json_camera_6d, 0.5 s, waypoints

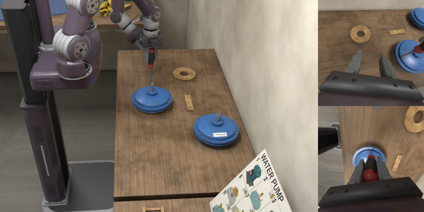R -39 -223 1725, -3 80 60, 92 -22 33, 33. L -54 -291 1867, 68 67 29, -26 59 -76, 48. Base. Camera 1080, 2 -79 -61
{"right": {"position": [-0.039, -0.223, 1.725], "rotation": [-0.395, -0.563, 0.726, 0.918, -0.220, 0.329], "gripper": 0.033}, "left": {"position": [-0.054, -0.291, 1.867], "rotation": [0.684, -0.446, -0.577, -0.261, 0.589, -0.765], "gripper": 0.048}, "base": [0.000, 0.000, 0.000]}

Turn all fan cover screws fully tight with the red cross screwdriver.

{"right": {"position": [-0.038, -0.227, 1.722], "rotation": [-0.489, -0.535, 0.689, 0.872, -0.277, 0.404], "gripper": 0.024}, "left": {"position": [-0.054, -0.291, 1.866], "rotation": [0.685, -0.446, -0.577, -0.261, 0.589, -0.765], "gripper": 0.048}, "base": [0.000, 0.000, 0.000]}
